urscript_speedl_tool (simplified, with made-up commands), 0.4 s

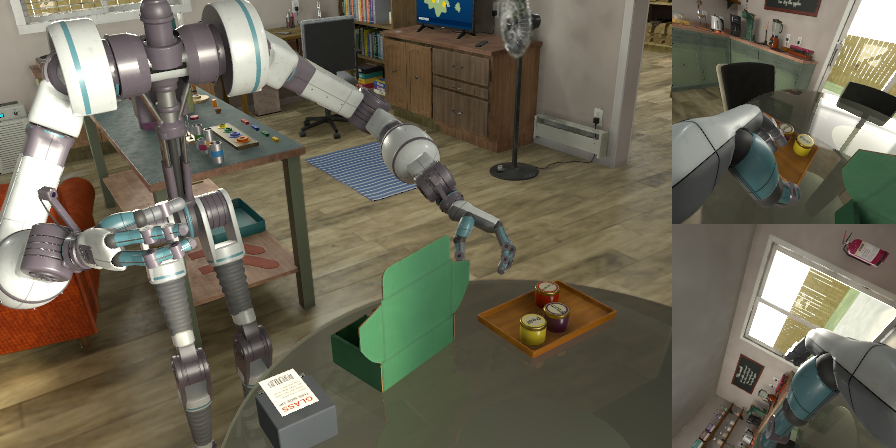R -277 395 874, 94 -17 28, 28 -6 -96, 119, tips 21 -14 152, 30 130 154, 6 130 155. L 292 756 1296, -12 72 -69, -99 0 17, 69, tips 21 -13 153, 30 -102 154, 5 -103 155. Camera 881, -3 43 90, 100 8 0

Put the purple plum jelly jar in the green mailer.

right: speedl(in_tool([0.000, 0.000, 0.000, 0.00, 0.00, 0.00]), a=5)
right: rq_move(0)
right: set_thumb([0.000, 0.000, 0.000])
right: set_index([0.000, 0.000, 0.000])
right: set_middle([0.000, 0.000, 0.000])
left: speedl(in_tool([-0.023, -0.229, 0.008, 0.00, 0.00, 0.00]), a=5)
left: rq_move(108)
left: set_thumb([0.000, 0.000, 0.000])
left: set_index([0.000, 0.000, 0.000])
left: set_middle([0.000, 0.000, 0.000])
